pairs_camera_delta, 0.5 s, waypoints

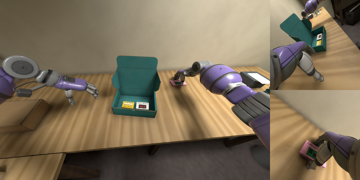R 330 -60 693, 0 70 72, -11 -71 69, 79, tips 15 0 125, 21 94 126, 4 93 125, -12 94 122. L -242 46 436, 0 69 72, -92 28 -27, 90, tips 15 6 124, 21 -99 125, 4 -99 125, -12 -100 121. Base. Head 0 46. Camera 475, 0 -69 -72

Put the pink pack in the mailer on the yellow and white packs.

R: position x=+0 y=+0 z=+0 grip=-15 thumb thumb_x=+0 thumb_y=+8 thumb_z=+0 index index_x=+0 index_y=-8 index_z=+0 middle middle_x=+0 middle_y=-10 middle_z=+0 ring ring_x=+0 ring_y=-8 ring_z=+0 | L: grip=+1 thumb thumb_x=+0 thumb_y=+0 thumb_z=+0 index index_x=+1 index_y=-1 index_z=+0 middle middle_x=+0 middle_y=+0 middle_z=+0 ring ring_x=+0 ring_y=+0 ring_z=+0 | base forward=+0 left=+0 turn_left=+0.0 | head pan=+0.1 tilt=+0.0
